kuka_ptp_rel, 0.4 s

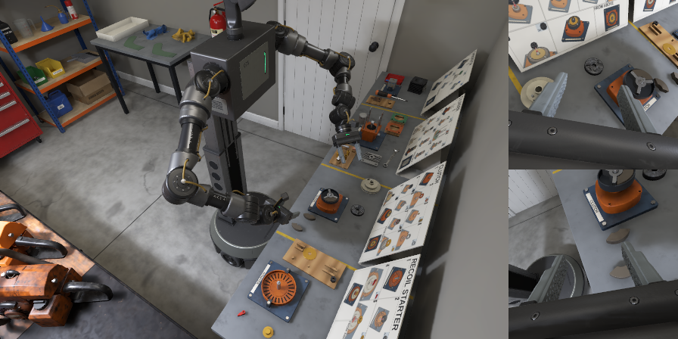R joints 44 64 -79 97 -29 22 -141, 445 -288 107, 17 78 -60, 97 -22 -2, 71. L joints 60 33 -91 103 -13 -31 -104, 582 41 173, 57 -59 -57, -72 -69 0, 66. Torso joints 922. Base. Camera 770 -975 1100, -41 58 -71, 85 52 -6

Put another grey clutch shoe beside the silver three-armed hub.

R: PTP_REL {A1 8.82, A2 -15.63, A3 -6.64, A4 -20.87, A5 -9.85, A6 10.14, A7 -12.59}
L: PTP_REL {A1 -0.02, A2 -0.02, A3 -0.02, A4 0.16, A5 0.04, A6 -0.21, A7 -0.04}
